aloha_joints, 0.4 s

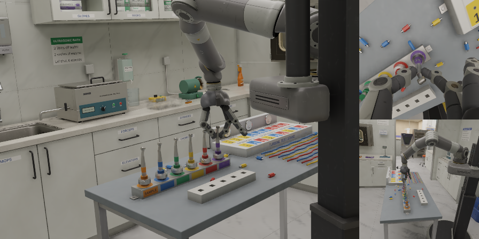R joints -48 69 -57 98 51 65 47, 624 69 960, 1 -3 -100, -19 -98 3, 6, tips 0 -16 175, 30 105 172, 0 13 176, -30 101 174. Torso joints 940. Base. Camera -856 693 1338, 94 -30 -19, -31 -95 -6
[-0.840, 1.211, -0.999, 1.705, 0.896, 1.126, 0.814, 0.04, 0.000, -0.016, 0.175, 0.030, 0.105, 0.172, 0.000, 0.013, 0.176, -0.030, 0.101, 0.174, 0.940, 0.000, 0.000, 0.000]

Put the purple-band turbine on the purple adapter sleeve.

[-0.837, 1.218, -0.993, 1.702, 0.904, 1.120, 0.814, 0.00, 0.000, 0.001, 0.168, 0.030, 0.108, 0.170, 0.000, -0.013, 0.163, -0.030, 0.107, 0.170, 0.940, 0.000, 0.000, 0.000]
